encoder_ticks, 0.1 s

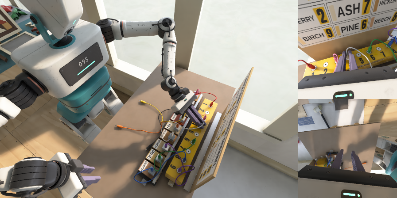R joints 99 76 -90 116 105 -85 -35, 398 -297 172, 7 25 -96, -97 26 0, 33. L joints 91 38 -115 99 20 -46 -88, 662 145 98, 82 -15 -55, -18 -98 0, 12. Torso joints 341. Base. Camera 655 -271 788, -35 49 -80, 84 53 -4
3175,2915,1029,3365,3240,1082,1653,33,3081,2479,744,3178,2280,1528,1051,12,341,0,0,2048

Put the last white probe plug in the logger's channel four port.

3175,2909,1028,3358,3240,1081,1652,33,3053,2475,746,3164,2244,1533,1070,0,340,0,0,2048
